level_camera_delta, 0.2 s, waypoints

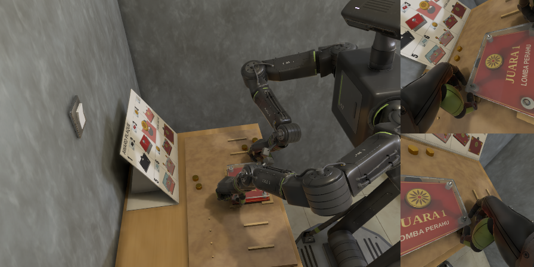R 118 961 1060, -3 100 2, -71 -3 71, 8, tips 16 32 105, 17 67 108, 6 45 63, -10 43 56, -22 42 51. L 2 958 887, -2 100 2, 72 3 -69, 9, tips 21 -29 107, 18 -64 107, 6 -44 74, -10 -40 67, -22 -39 60. Base. Camera 992, -7 59 80, 99 11 0

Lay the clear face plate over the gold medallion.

R499500497500499500492t501505498i502491496m500500501r500500500l500500500 L501499503500500500491t504494497i500501499m500500500r500500500l500500500 B500500500
